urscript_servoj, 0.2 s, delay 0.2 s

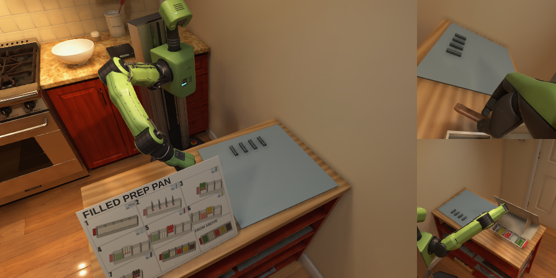R joints -37 135 77 53 102, 538 -385 105, -8 1 -100, 68 73 -5, 1, tips 16 34 125, 16 57 126, 6 44 68, -10 41 60. Torso joints 513. Base. Camera 1009 -724 830, -51 51 -69, 71 70 -1
servoj([-0.6412, 2.3620, 1.3422, 0.9197, 1.7859])
rq_move(252)
set_thumb([0.016, 0.034, 0.125])
set_index([0.016, 0.057, 0.126])
set_middle([0.006, 0.044, 0.068])
set_ring([-0.010, 0.041, 0.060])
set_torso([0.513])
set_base([0.000, 0.000, 0.0000])

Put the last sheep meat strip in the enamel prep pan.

servoj([-0.6949, 2.3826, 1.1871, 1.1185, 1.5072])
rq_move(255)
set_thumb([0.017, 0.040, 0.123])
set_index([0.017, 0.051, 0.124])
set_middle([0.006, 0.043, 0.067])
set_base([0.000, 0.000, -0.0001])
